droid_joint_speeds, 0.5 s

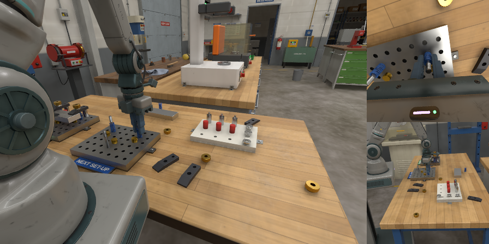R joints -1 29 -2 129 2 22 22, 442 -7 55, 0 0 -100, -42 -91 0, 16. Torso joints 543. Base. Camera -71 -238 342, 89 13 -44, 13 -99 -3

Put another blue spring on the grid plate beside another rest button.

[0.00, 0.00, 0.00, 0.00, 0.00, 0.00, 0.00, 0.77, 0.000, 0.000, 0.000, 0.000]
